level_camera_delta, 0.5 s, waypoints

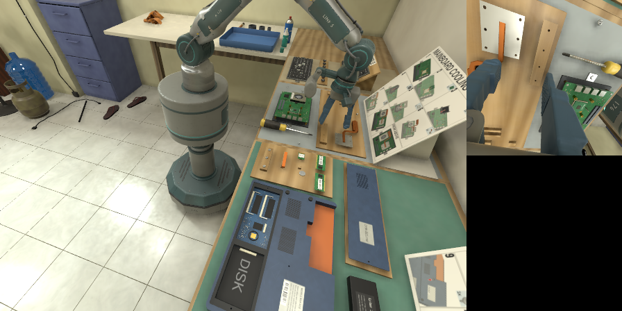R 354 493 672, -10 99 5, -94 -11 32, 71. Base. Camera 1360, 1 72 70, 100 -2 0

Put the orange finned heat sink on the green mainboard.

R527507432499500500500 B500500500
